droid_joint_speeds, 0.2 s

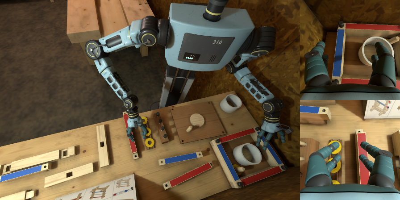R joints -4 71 -47 118 3 -29 148, 401 -261 100, 61 23 -76, 35 -94 0, 48, tips 19 -32 131, 19 32 131, -19 32 131, -19 -32 131. L joints -31 10 32 120 22 -51 92, 379 480 155, 65 28 -71, 39 -92 0, 112, tips 19 66 131, 19 -66 131, -19 -66 131, -19 66 131. Torso joints 838. Base. Camera 615 -203 906, -50 -1 -86, -8 100 4

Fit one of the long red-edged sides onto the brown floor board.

[-0.02, 0.01, 0.01, 0.02, -0.01, -0.01, 0.01, 0.57, 0.000, 0.000, 0.000, 0.000, 0.000, 0.000, 0.000, 0.000, 0.000, 0.000, 0.000, 0.000, 0.00, 0.00, 0.00, 0.00, 0.00, 0.00, 0.00, 0.00, 0.000, 0.000, 0.000, 0.000, 0.000, 0.000, 0.000, 0.000, 0.000, 0.000, 0.000, 0.000, 0.000, 0.000, 0.000, 0.00]
